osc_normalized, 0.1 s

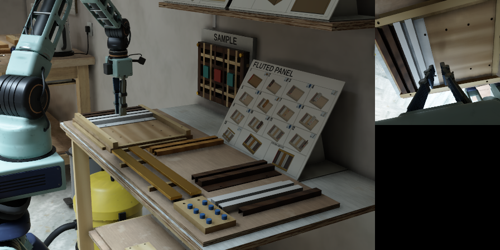R 431 349 950, 0 0 -100, 5 -100 0, 20. Base. Camera -220 -1288 1418, 47 83 -29, 87 -49 0

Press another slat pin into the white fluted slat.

[-0.022, -0.150, 0.000, 0.006, -0.003, 0.092, 0.71, 0.000, 0.000, 0.000]
